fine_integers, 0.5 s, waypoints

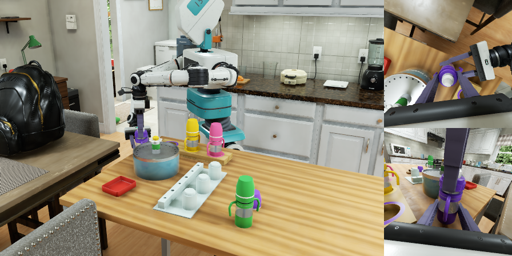R 481 205 35, 10 96 -27, 99 -11 0, 57. L 480 195 117, 1 0 -100, -31 -95 0, 58. Base. Camera 877 1780 715, -36 -87 -33, -92 38 0
48107,20508,3533,-15018,-13421,-11333,5664,47999,19532,11710,31033,-4863,96,5796,0,0,0

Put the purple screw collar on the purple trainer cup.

48120,20504,3542,-15046,-13474,-11330,4841,48053,19609,11579,24207,-20017,-46,4904,-2,0,0
